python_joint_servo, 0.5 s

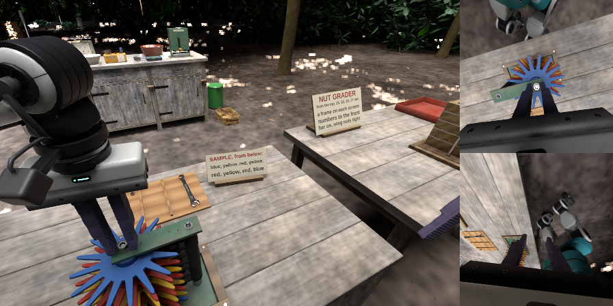R joints 115 52 -103 93 -45 91 100, 414 -190 263, -25 43 -87, -86 -51 0, 50. L joints 95 70 -66 137 -68 108 -72, 284 266 226, 0 0 -100, -61 79 0, 21. Torso joints 325. Base. Camera 153 31 533, 78 29 -55, 35 -94 0
right.servo_j([2.000, 0.913, -1.793, 1.616, -0.793, 1.592, 1.753])
right.gripper.move(0.050)
left.servo_j([1.654, 1.225, -1.161, 2.386, -1.182, 1.880, -1.255])
left.gripper.move(0.021)
torso.move(0.325)
base.move(0.000, 0.000, 0.000)

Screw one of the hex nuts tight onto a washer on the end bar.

right.servo_j([2.001, 0.913, -1.793, 1.615, -0.792, 1.594, 1.754])
left.servo_j([1.742, 1.236, -1.250, 2.381, -1.168, 1.855, -0.097])
torso.move(0.323)
